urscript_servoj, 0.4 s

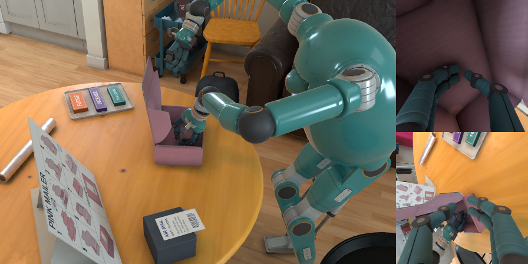R joints 117 90 -97 115 -81 34 -2, 565 -202 188, 47 48 -75, -47 -58 -66, 19, tips 0 -19 145, 12 18 147, -12 18 146. L joints 102 49 -89 105 -119 55 52, 540 17 22, 36 -27 -89, 71 -55 45, 7, tips 0 13 145, 12 -11 147, -12 -11 147. Torso joints 403. Base. Camera 640 1226 970, -10 -79 -60, -99 10 4
servoj([2.0451, 1.5719, -1.6846, 1.9992, -1.4065, 0.5890, -0.0337]) # right
rq_move(216) # right
set_thumb([0.000, -0.019, 0.145]) # right
set_index([0.012, 0.018, 0.147]) # right
set_middle([-0.012, 0.018, 0.146]) # right
servoj([1.7871, 0.8510, -1.5467, 1.8353, -2.0773, 0.9556, 0.9120]) # left
rq_move(242) # left
set_thumb([0.000, 0.013, 0.145]) # left
set_index([0.012, -0.011, 0.147]) # left
set_middle([-0.012, -0.011, 0.147]) # left
set_torso([0.403])
set_base([0.000, 0.000, 0.0000])

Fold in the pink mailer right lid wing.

servoj([1.9874, 1.5835, -1.6297, 1.9485, -1.2821, 0.5814, -0.1443]) # right
rq_move(213) # right
set_index([0.012, 0.018, 0.146]) # right
servoj([1.7674, 0.8384, -1.5609, 1.8159, -2.0883, 0.9454, 0.9098]) # left
rq_move(197) # left
set_index([0.012, -0.032, 0.152]) # left
set_middle([-0.012, -0.033, 0.152]) # left
set_torso([0.402])
set_base([0.000, 0.000, -0.0001])
